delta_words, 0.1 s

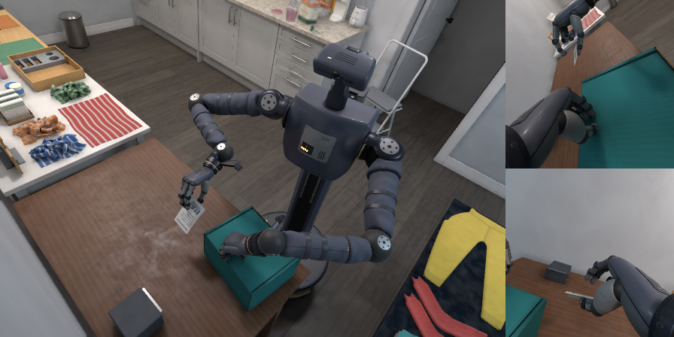R -117 846 638, -16 78 -60, -69 -53 -50, 32, tips 15 23 124, 24 70 125, 7 70 125, -10 40 66, -21 39 60. L 47 903 496, -1 100 0, 85 1 -53, 14, tips 14 -32 124, 21 -61 125, 4 -61 125, -13 -62 122, -27 -64 109. Base. Camera 1057, 8 71 70, 99 -11 0

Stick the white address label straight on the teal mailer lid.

R left 23 up 1 away 2 tipaway 1 tipright 1 open 1t500500500i500500500m500500500l500500500 L right 1 down 2 near 1 tipaway 0 open 1t500500501i500500500m500500500r500500500l500500500 B500500500
